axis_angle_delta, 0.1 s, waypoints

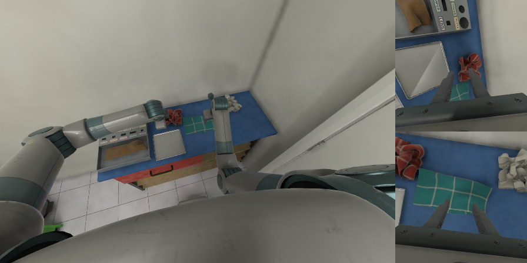R 639 -210 870, 36 1 -93, 4 -100 1, 64. L 644 80 948, 48 0 -88, 88 0 48, 42. Base. Head -12 58. Camera 123 -14 1610, 51 -11 -85, -21 -98 0

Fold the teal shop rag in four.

right position: 0.5 0.4 -0.2; rotation: -0.25 0.10 0.96 15.0
left position: 0.0 -0.1 0.0; rotation: 0.17 -0.99 -0.01 1.0
base: 0.0 0.0 0.0
head: -0.1 -0.2
